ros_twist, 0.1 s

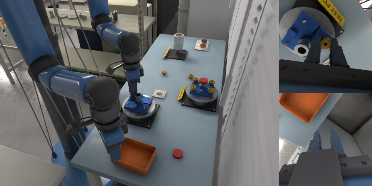R 433 -359 132, 0 0 -100, 73 -68 0, 24. L 351 -25 91, 0 0 -100, -57 82 0, 23. Base. Camera 654 -668 643, -31 72 -62, 93 36 -4

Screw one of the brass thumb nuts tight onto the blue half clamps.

right_twist: {linear: {x: 0.000, y: 0.000, z: 0.000}, angular: {x: 0.00, y: 0.00, z: 0.00}}
right_gripper: {position: 0.024}
left_twist: {linear: {x: 0.000, y: 0.000, z: 0.000}, angular: {x: 0.00, y: 0.00, z: -2.25}}
left_gripper: {position: 0.000}
cmd_vel: {linear: {x: 0.000, y: 0.000}, angular: {z: 0.00}}
